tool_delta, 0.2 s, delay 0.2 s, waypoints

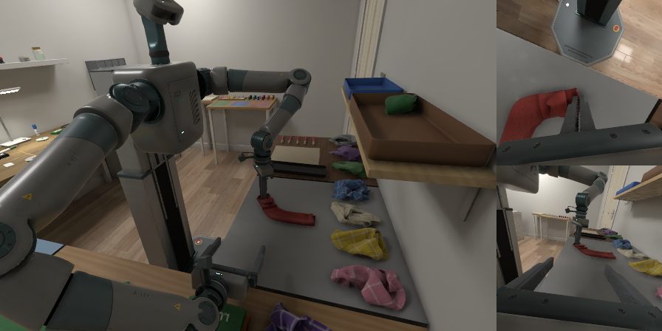R -53 523 500, 27 24 93, 96 1 -28, 125. L 34 602 870, 0 100 2, -26 -2 97, 4. Camera 1377, -2 46 89, 100 5 0

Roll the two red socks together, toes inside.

R500501500 L500496500497500500502
